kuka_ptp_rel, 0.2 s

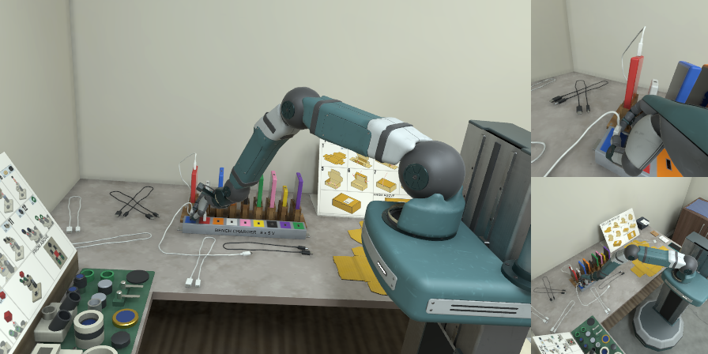R joints 51 77 72 -21 47, 540 -544 45, 58 -1 -82, 4 -100 4, 4, tips 19 33 107, 18 59 109, 6 45 63. Torso joints 767. Base. Camera 427 745 707, -8 -93 -37, -99 5 10

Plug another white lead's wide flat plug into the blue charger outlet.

PTP_REL {A1 -0.06, A2 -0.06, A3 -1.15, A4 2.78, A5 -2.86}
GRIP(0.0)
